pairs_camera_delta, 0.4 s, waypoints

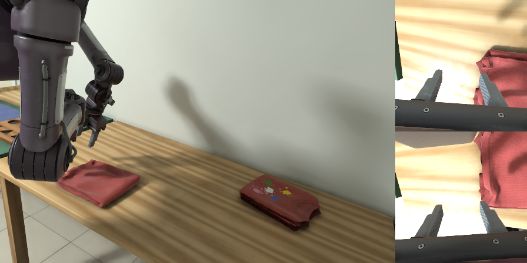R -478 63 970, -38 75 55, 77 58 -26, 59. L -419 26 1071, -41 77 49, 78 58 -26, 60. Base. Camera 581, 12 -92 -37

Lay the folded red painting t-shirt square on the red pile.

R: position x=-2 y=+0 z=+1 rotation rx=+0.0 ry=+0.1 rz=-0.1 | L: position x=-2 y=+0 z=+1 rotation rx=+0.0 ry=+0.0 rz=+0.0 | base forward=+3 left=-9 turn_left=-1.9
